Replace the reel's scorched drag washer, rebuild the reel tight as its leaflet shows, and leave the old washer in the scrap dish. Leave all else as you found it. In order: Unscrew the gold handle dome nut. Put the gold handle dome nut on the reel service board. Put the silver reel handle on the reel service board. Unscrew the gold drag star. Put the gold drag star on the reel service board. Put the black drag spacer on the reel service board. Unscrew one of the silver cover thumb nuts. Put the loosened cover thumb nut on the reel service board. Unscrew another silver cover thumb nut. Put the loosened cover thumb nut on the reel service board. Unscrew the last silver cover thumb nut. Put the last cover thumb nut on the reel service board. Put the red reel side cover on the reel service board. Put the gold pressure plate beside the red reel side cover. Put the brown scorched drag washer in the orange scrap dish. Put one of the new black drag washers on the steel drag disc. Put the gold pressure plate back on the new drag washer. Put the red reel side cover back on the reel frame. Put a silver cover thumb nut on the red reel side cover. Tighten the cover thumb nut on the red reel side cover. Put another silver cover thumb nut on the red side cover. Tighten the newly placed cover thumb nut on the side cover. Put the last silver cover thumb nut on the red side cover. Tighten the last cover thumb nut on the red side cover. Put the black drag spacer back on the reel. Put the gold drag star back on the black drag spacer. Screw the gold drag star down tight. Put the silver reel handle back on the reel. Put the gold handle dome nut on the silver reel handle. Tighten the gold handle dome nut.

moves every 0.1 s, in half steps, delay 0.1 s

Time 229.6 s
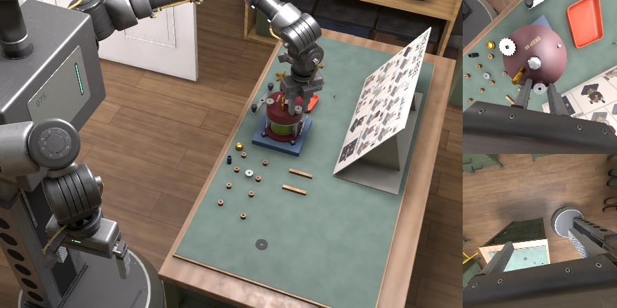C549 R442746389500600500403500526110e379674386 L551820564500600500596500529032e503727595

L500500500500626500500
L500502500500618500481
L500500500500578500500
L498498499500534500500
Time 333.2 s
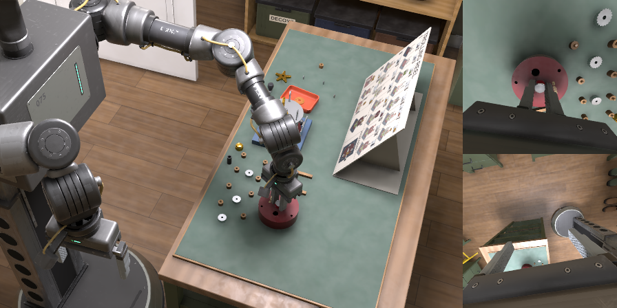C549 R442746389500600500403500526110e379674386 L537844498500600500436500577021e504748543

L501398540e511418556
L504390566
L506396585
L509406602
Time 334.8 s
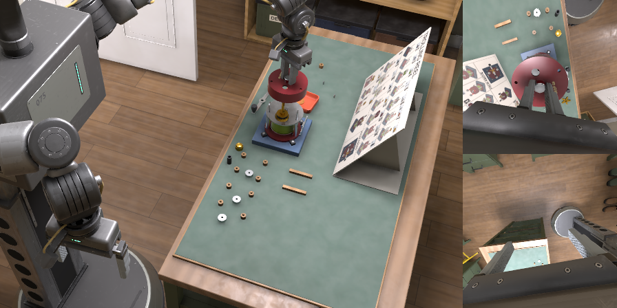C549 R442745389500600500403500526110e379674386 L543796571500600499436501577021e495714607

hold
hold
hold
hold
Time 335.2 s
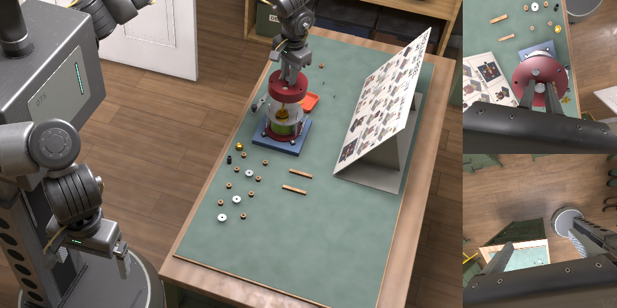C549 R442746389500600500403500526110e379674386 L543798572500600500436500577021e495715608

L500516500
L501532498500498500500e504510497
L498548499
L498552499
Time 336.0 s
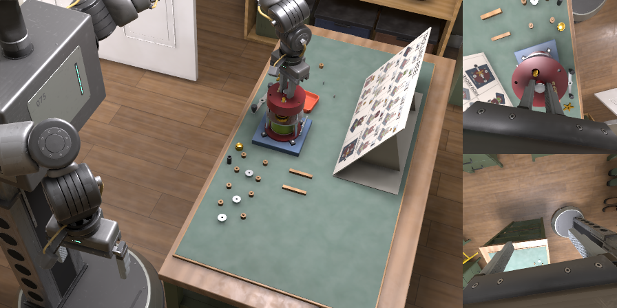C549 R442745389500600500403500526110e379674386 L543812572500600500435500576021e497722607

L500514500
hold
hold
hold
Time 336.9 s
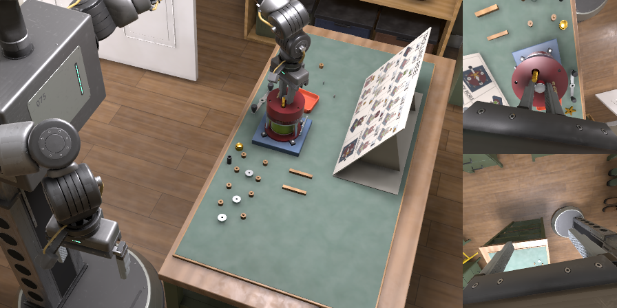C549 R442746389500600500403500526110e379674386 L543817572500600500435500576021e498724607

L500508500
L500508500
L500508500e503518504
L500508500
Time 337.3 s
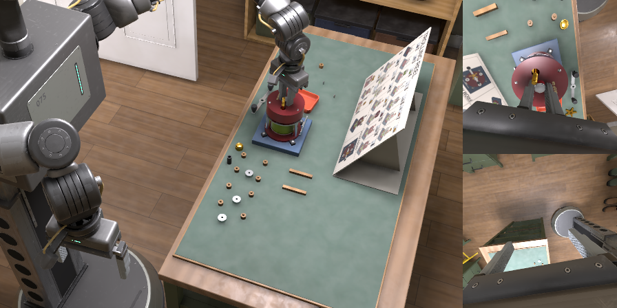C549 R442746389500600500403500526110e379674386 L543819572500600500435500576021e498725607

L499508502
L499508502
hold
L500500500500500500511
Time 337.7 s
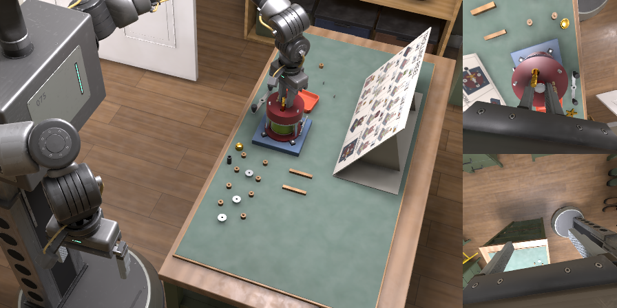C549 R442746389500600500403500526110e379674386 L543820572500600500435500576021e498728608

hold
hold
hold
hold
hold
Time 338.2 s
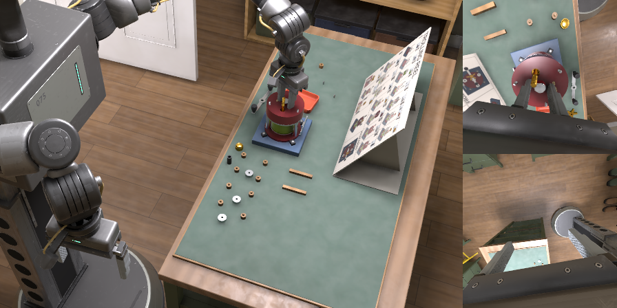C549 R442746389500600500403500526110e379674386 L543821572500600500435500576032e498728608

L498476499
L498452499
L500430500
L498424499
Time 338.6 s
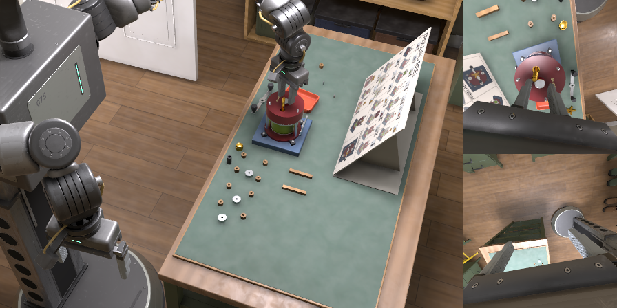C549 R442746389500600500403500526110e379674386 L543815572500600500435500576032e498726608

L497422496
L493430488502498501500e491456491
L479456461502496501500e494456480
L462484431500492500500e503470470
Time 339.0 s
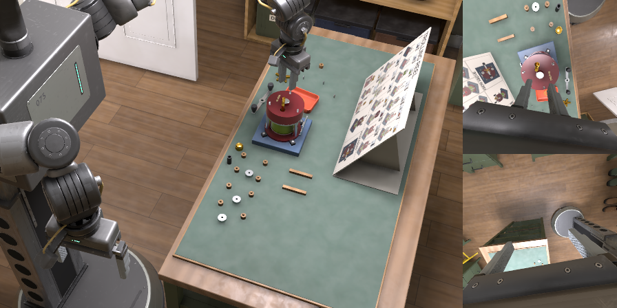C549 R442745389500600500403500526110e379674386 L541799569500600500434500575032e495716607

L449512404500490500500e513494464
L443532393500488500500e521506452
L439546391500488500500
L439552391500488500500
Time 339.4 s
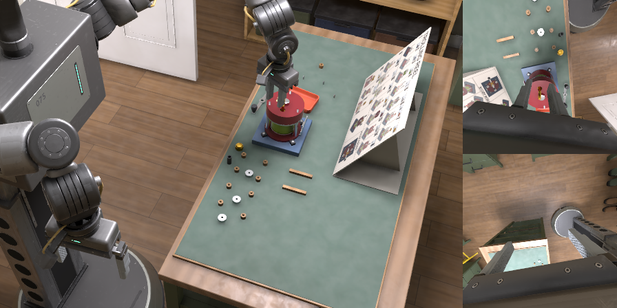C549 R442746389500600500403500526110e379674386 L532803552500600500429500571032e497715601

L440556394499488502500
L442560394499488502500
L442564394499488502500
L444564395498488499500e520540408
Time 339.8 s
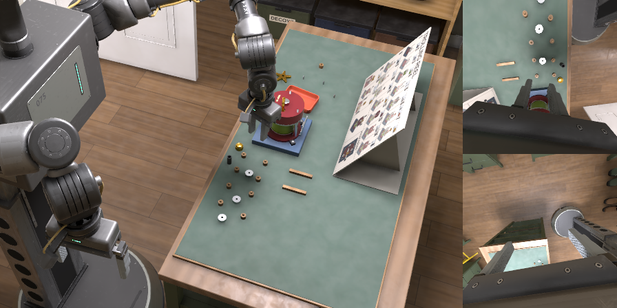C549 R442745389500600500403500526110e379674386 L519816528500600501423499564032e505723582

L443566397498488499500e515544401
L442568399498488499500e508548395
L444572400500488500500
L447574403500488500500
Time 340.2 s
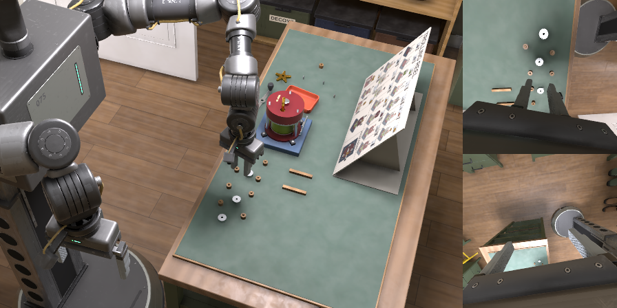C549 R442746389500600500403500526110e379674386 L509828510500600501418500558032e507730567

L452574410498490499500
L459568425498494499500
L472556449
L483542472
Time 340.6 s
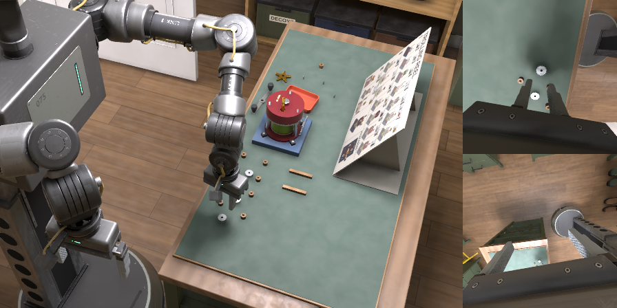C549 R442746389500600500403500526110e379674386 L500842493500600501415500553032e505742547

L492524489
hold
hold
L500500500
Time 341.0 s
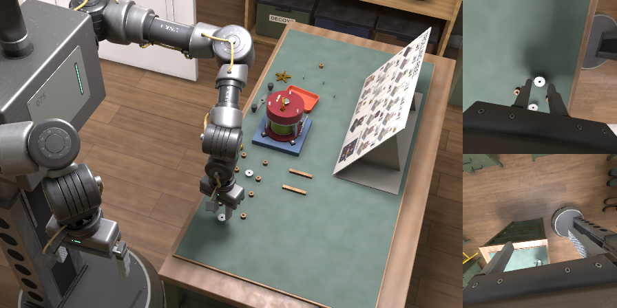C549 R442746389500600500403500526110e379674386 L498847491500600500415500553032e504747543

hold
L500510500
L500528500
L499538502
L500532500e496516494
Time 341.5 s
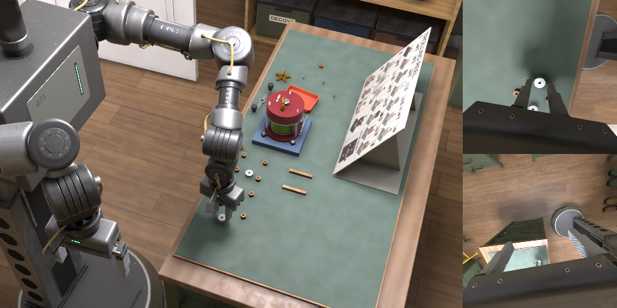C549 R442746389500600500403500526110e379674386 L498849490500600500415500553032e504749542

L500520500
L500508500
hold
hold
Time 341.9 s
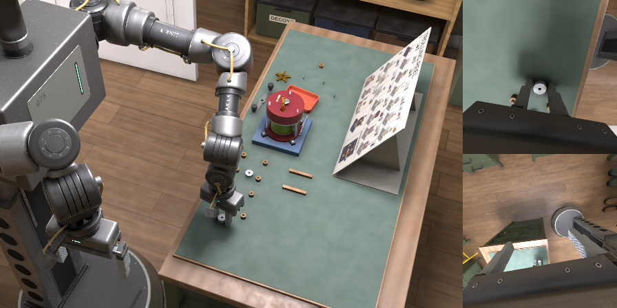C549 R442746389500600500403500526110e379674386 L498854490500600500415500553032e503751541

L502500501500500500481
hold
hold
hold
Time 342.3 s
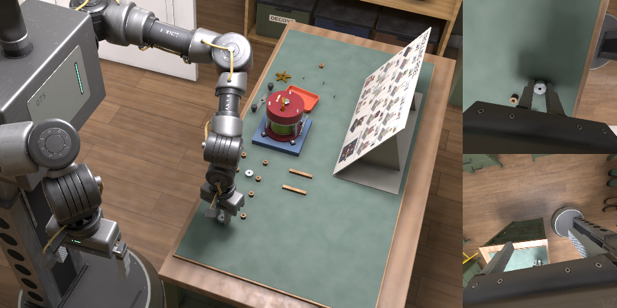C549 R442746389500600500403500526110e379674386 L498854491500600500415500553022e503752541

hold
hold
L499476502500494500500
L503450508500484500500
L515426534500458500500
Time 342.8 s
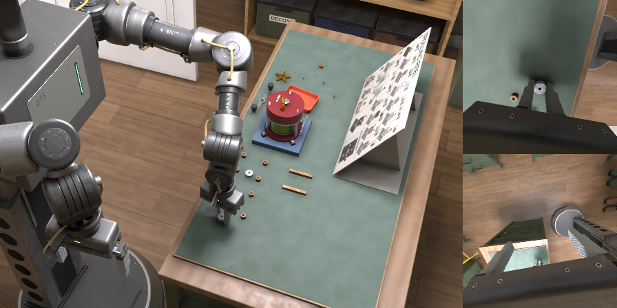C549 R442746389500600500403500526110e379674386 L498849491501600500413501549022e504749543

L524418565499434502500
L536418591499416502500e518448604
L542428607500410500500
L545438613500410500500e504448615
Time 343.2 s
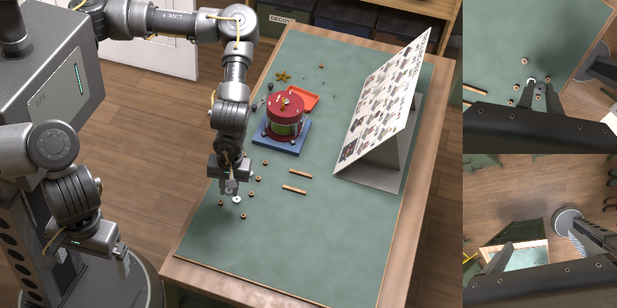C549 R442746389500600500403500526110e379674386 L505834507501600500400501499023e507739562

L548442617500410500500e496446618
L546450616502410501500e490458617
L547454618502408501500e482462616
L549458619500410500500e475464608
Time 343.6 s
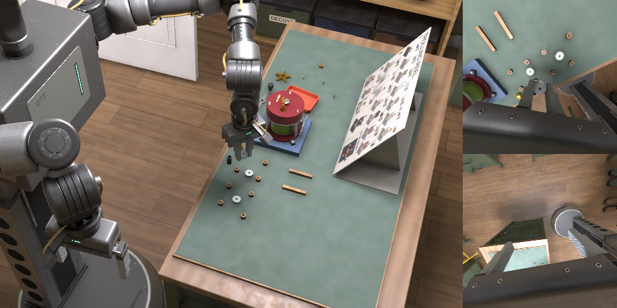C549 R442746389500600500404500526110e379674386 L514823530501600500420500440022e505730585

L550462622500410500500e469470605
L549466624500410500500e466484597
L548470621500414500500
L545480615500430500500
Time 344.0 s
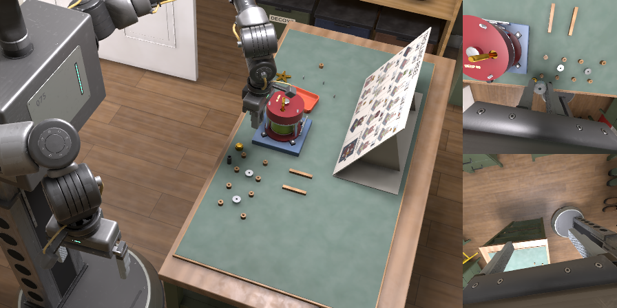C549 R442746389500600500403500526110e379674386 L523817551500600500463500407022e501726601

L542488602502452501500
L532504576502474501500
L519512547
L509512522
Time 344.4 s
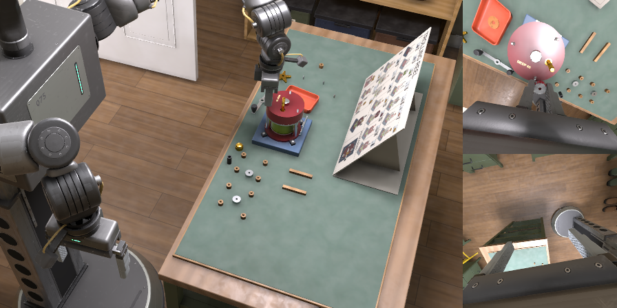C549 R442745389500600500403500526110e379674386 L530816570500600500492500400022e495728614

hold
hold
L499500497
hold
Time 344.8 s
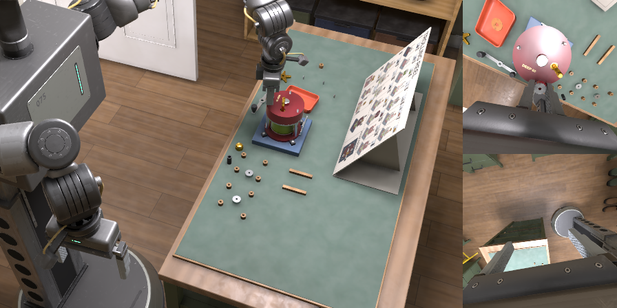C549 R442746389500600500403500526110e379674386 L531817572500600500492500400022e494729616

hold
L500500500
L500502500
L500504500
L500506500
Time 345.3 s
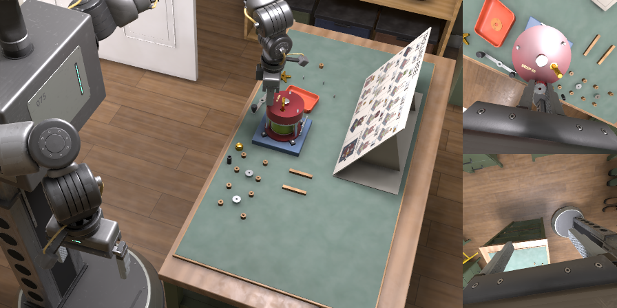C549 R442746389500600500403500526110e379674386 L531817571500600500492500400022e494729616

L500508500
L500508500
L500508500
L500508500
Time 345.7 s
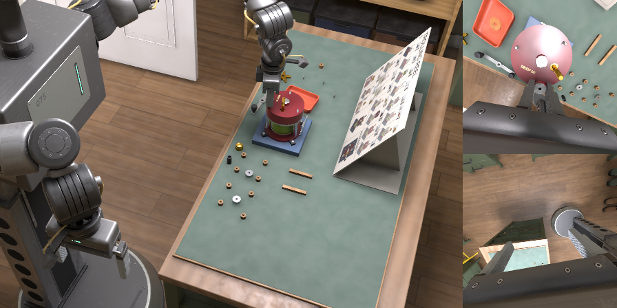C549 R442746389500600500403500526110e379674386 L531819571500600500492500400022e495730615

L499508502
L499506502
hold
hold
L500502500500546500500e499486497
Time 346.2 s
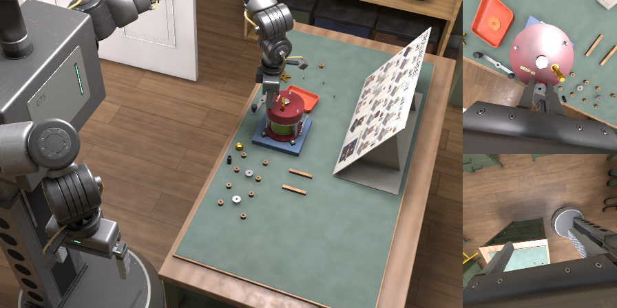C549 R442746389500600500403500526110e379674386 L531820571500600500492500400022e495731615

L500502500500594500500
L500502500500620500500
L500502500500622500500
L500502500500622500500e500486496
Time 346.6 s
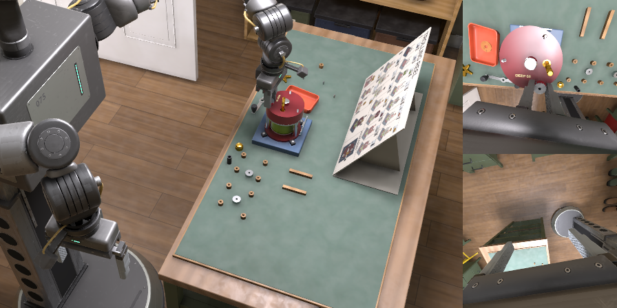C549 R442746389500600500403500526110e379674386 L531820572500600500437500423022e495728615

L500502500500624500500
L500502500500624500500
L500502500500622500500
L500502500500622500500
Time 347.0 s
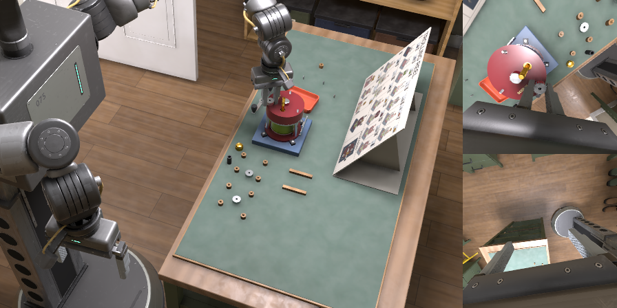C549 R442746389500600500403500526110e379674386 L531820572500600500401500486022e495726614

L500502500500622500500
L500502500500622500500e500500500
L500502500500624500500e501510503
L500502500500622500500
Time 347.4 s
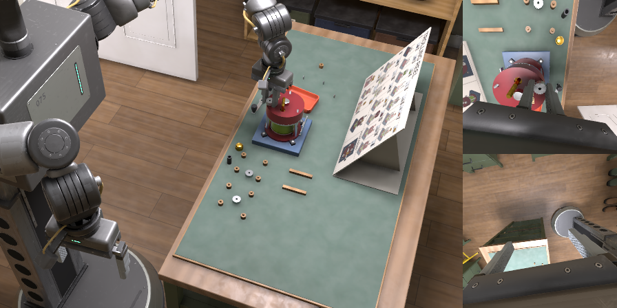C549 R442746389500600500403500526110e379674386 L531820572500600500423500564022e495725613

L500502500500622500500
L500500500500622500500e501502498
L500500500500624500500
L500500500500622500500
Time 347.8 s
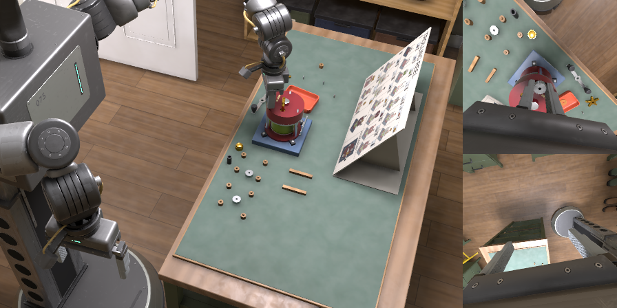C549 R442746389500600500403500526110e379674386 L531820571500600500497500600022e495726614

L500500500501622498500e500502500
L500500500501622498500
L500500500500622500500
L500500500500624500500e501506503
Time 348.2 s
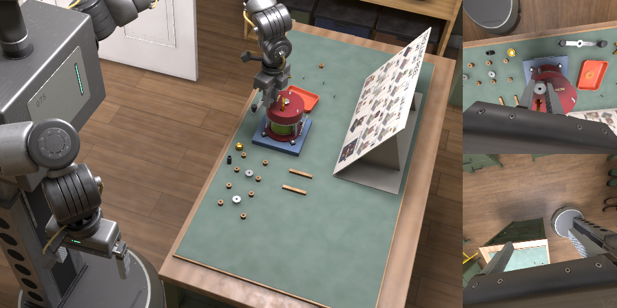C549 R442746389500600500403500526110e379674386 L531820571500600500572500569022e495726614

L498500499501624498500
L498500499500622500500
L498500499500622500500
L498500499500622500500e501500498
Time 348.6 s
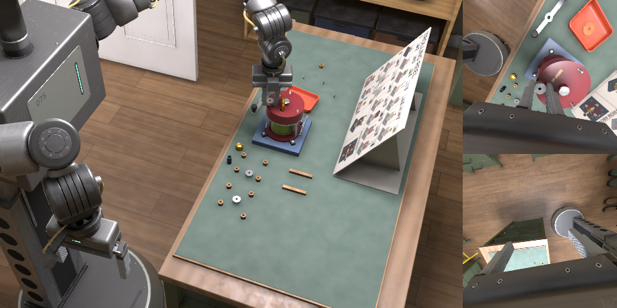C549 R442746389500600500403500526110e379674386 L531820571500600500600500493022e495726614

L498500499500614500510
L500500500500578500500
hold
hold
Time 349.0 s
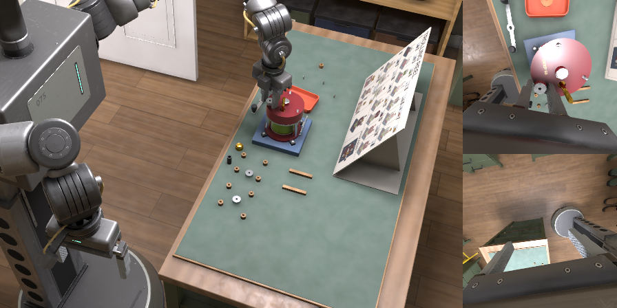C549 R442746389500600500403500526110e379674386 L531820571500600500569500428032e495725614

hold
hold
L500500500500452500500
L498500499500402500500
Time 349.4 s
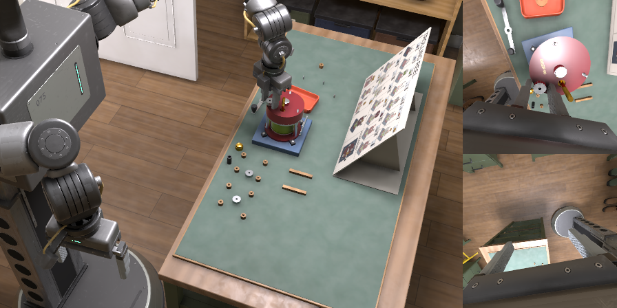C549 R442746389500600500403500526110e379674386 L531820571500600500569500427032e495725613

L499500502500374500500
L499500502500374500500
L500500500500374500500e501512503
L500500500500372500500
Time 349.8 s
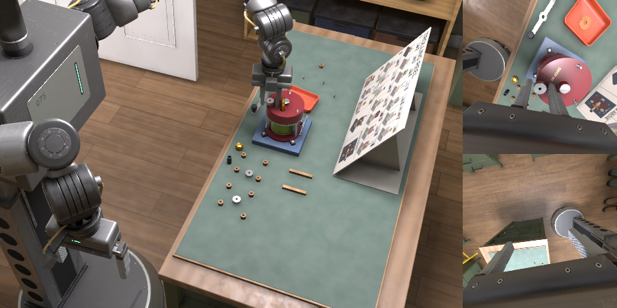C549 R442746389500600500403500526110e379674386 L531820571500600500600500502032e495729615

L501500498500372500500
L500500500500372500500
L500500500500372500500e499498502
L499500502500372500500e499488497
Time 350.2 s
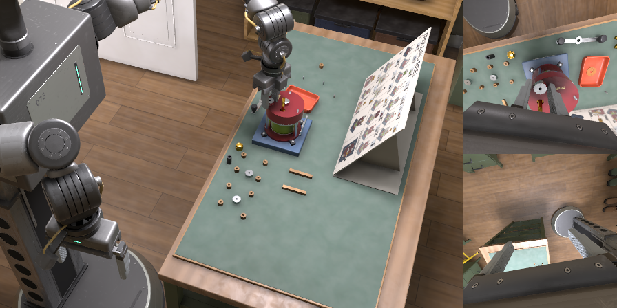C549 R442746389500600500403500526110e379674386 L531820571500600500553500585032e495731616

L498500499500372500500
L498500499500372500500
L500500500500372500500e501498498
L502500501500372500500
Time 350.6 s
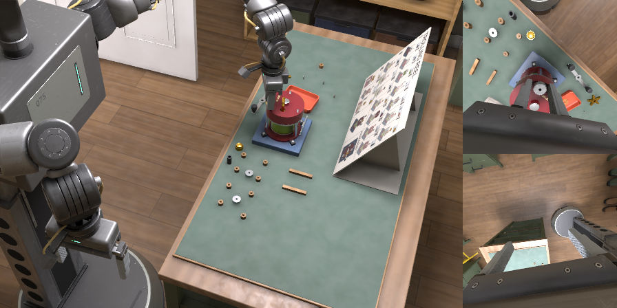C549 R442746389500600500403500526110e379674386 L531820571500600500479500598032e495731616

L500498500500372500500e501500498
L497500501500372500500e499500502
L500498500500372500500e499490497
L500500500500372500500
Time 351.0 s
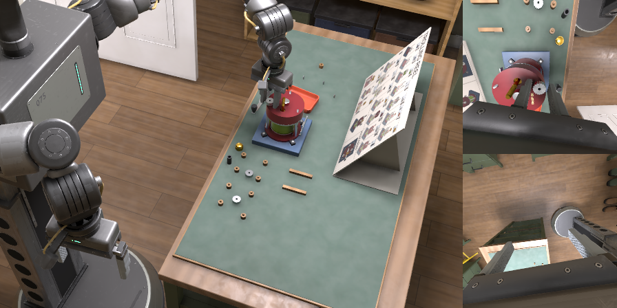C549 R442746389500600500403500526110e379674386 L531820572500600500411500546032e495731616

L500500500500372500500
L500500500500370500500e500496500
L500500500500372500500
L500498500500372500500
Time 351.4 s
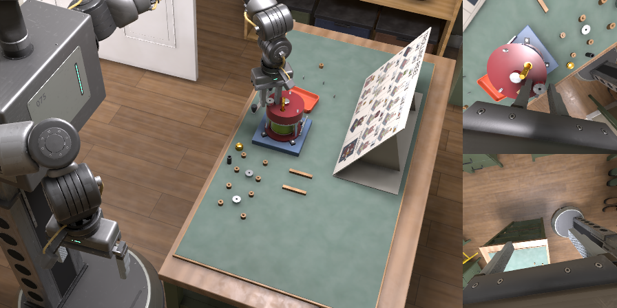C549 R442745389500600500403500526110e379674386 L531820572500600500408500461032e495731615

L498500499500372500500e500498500
L500500500498372499500e498488499
L500500500500372500500
L499500502500380500481
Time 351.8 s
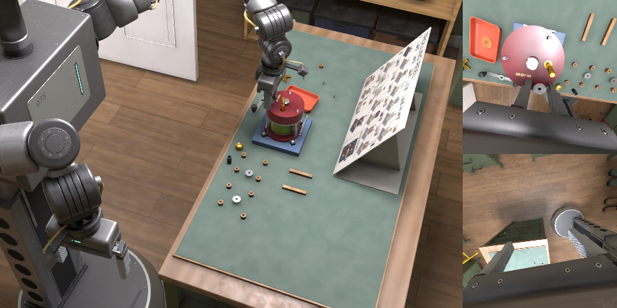C549 R442746389500600500403500526110e379674386 L531820571500600500472500404032e495730615

L500500500500422500500
L500500500498466499500
hold
L500500500500500500500
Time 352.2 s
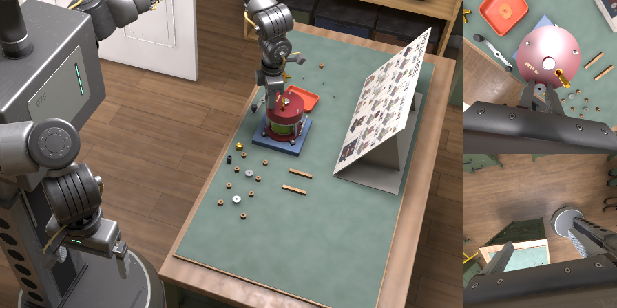C549 R442746389500600500403500526110e379674386 L531820571500600500518500402022e495732616

hold
hold
L500500500500550500500
L500500500500598500500e500484496
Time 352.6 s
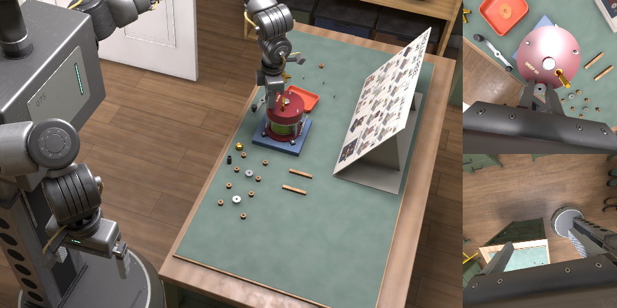C549 R442746389500600500403500526110e379674386 L531820571500600500516500401022e495732616

L500500500500626500500
L500500500500626500500
L500500500500628500500
L500500500502628501500e501484494
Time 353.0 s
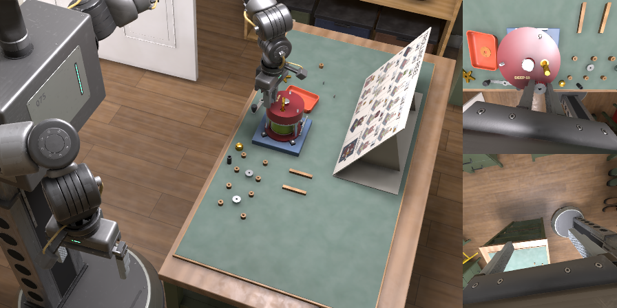C549 R442746389500600500403500526110e379674386 L531820571500600500437500422022e495729615

L500500500502628501500
L500500500500628500500
L500500500500628500500
L500500500500628500500
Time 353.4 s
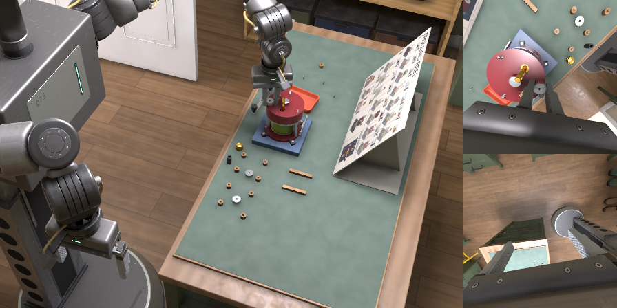C549 R442746389500600500403500526110e379674386 L531820571500600500400500499022e495727614

L500500500500630500500
L500500500500628500500
L500500500500628500500e499502502
L500500500501630498500
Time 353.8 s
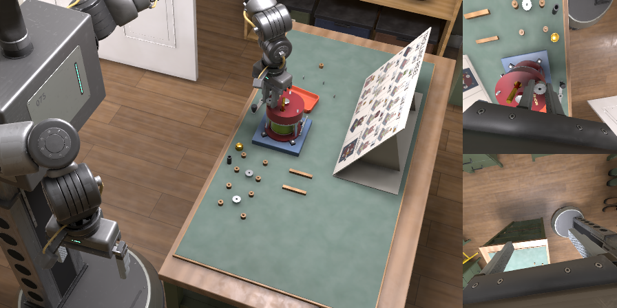C549 R442746389500600500403500526110e379674386 L531820571500600500444500583022e495726613

L500500500501628498500
L500500500500628500500e502506501
L500500500500628500500
L500500500500628500500
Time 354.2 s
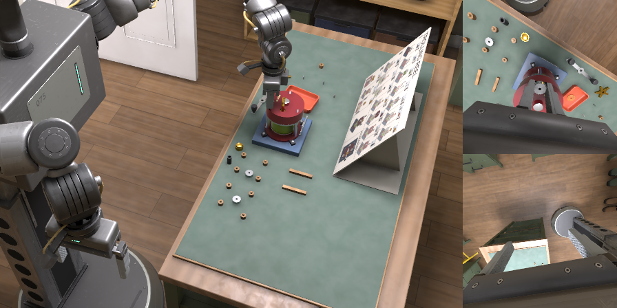C549 R442745389500600500404500526110e379674386 L531820571500600500518500598022e495726614

L500500500500628500500e500500500
L500500500500628500500
L500500500500628500500
L500500500500628500500e500500500
